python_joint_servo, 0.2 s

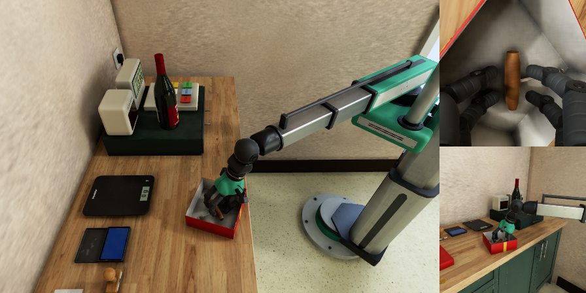R joints -76 166 197 -2 -68 5, 276 907 27, 11 36 -93, 29 88 38, 32, tips 18 -24 146, 18 24 147, -18 24 147, -18 -25 147. Torso joints 835. Camera -72 1272 811, 49 -52 -70, -72 -69 1
arm.servo_j([-1.334, 0.166, 0.197, -0.030, -1.188, 0.090])
arm.gripper.move(0.032)
arm.move_thumb(0.018, -0.024, 0.146)
arm.move_index(0.018, 0.024, 0.147)
arm.move_middle(-0.018, 0.024, 0.147)
arm.move_ring(-0.018, -0.025, 0.147)
torso.move(0.835)

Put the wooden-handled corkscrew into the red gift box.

arm.servo_j([-1.334, 0.166, 0.197, -0.032, -1.188, 0.090])
arm.gripper.move(0.040)
arm.move_thumb(0.018, -0.033, 0.148)
arm.move_index(0.018, 0.023, 0.147)
arm.move_middle(-0.018, 0.023, 0.147)
arm.move_ring(-0.018, -0.030, 0.148)
torso.move(0.858)
